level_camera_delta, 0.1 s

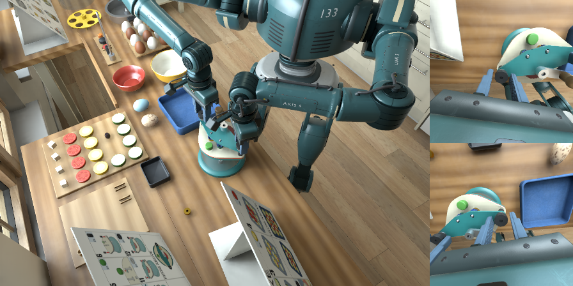R -57 715 643, 0 100 0, -60 0 80, 36. L 53 714 526, 0 100 0, -25 0 97, 36. Base. Camera 869, -2 80 60, 100 3 0

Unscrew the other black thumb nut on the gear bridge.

R500500500500558500500 L500500500500559500500
